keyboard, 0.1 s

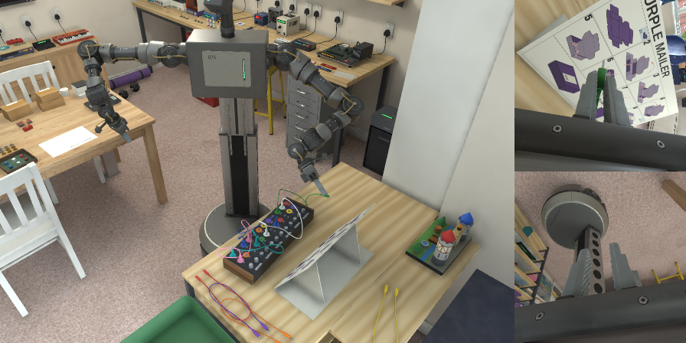R -663 1081 1649, 21 95 22, -73 1 68, 24. L 256 1083 1231, 49 52 -70, -22 -70 -68, 10. Base. Camera 2115, -1 62 79, 100 2 0

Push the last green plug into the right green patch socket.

L> a14 s14 k5 q3 j4 x10
